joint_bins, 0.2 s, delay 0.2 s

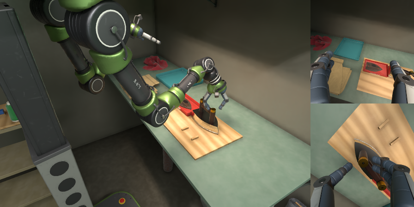R joints -8 20 89 -32 -83 -129, 631 -203 1056, 1 0 -100, -69 72 -1, 44, tips 0 -31 145, 12 30 147, -12 30 147. L joints 14 9 142 52 -100 90, 550 223 1334, 82 0 -58, 0 -100 1, 126, tips 0 75 145, 12 -74 147, -12 -74 147. Torso joints 804. Base. Camera -109 -708 1646, 49 68 -55, 79 -61 -4

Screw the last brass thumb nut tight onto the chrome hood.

125 119 152 117 123 148 244 128 115 128 128 138 128 128 141 128 128 128 128 128 128 128 255 128 128 128 128 128 128 128 128 128 128 128 128 128
